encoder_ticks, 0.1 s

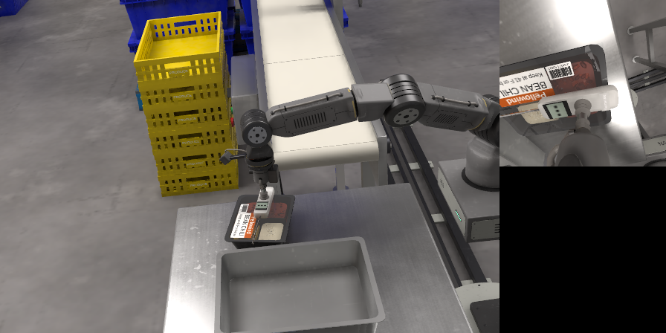R joints -27 58 -33 44 28 83 15, 683 158 938, 0 0 -100, -18 -98 0, 40. Torso joints 407. Base. Camera 642 1571 1869, 4 -86 -51, -99 2 -12
1746,2712,1671,2547,2367,2996,2215,40,407,0,0,2048

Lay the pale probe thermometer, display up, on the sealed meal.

1748,2707,1670,2537,2365,3009,2217,40,407,0,0,2048
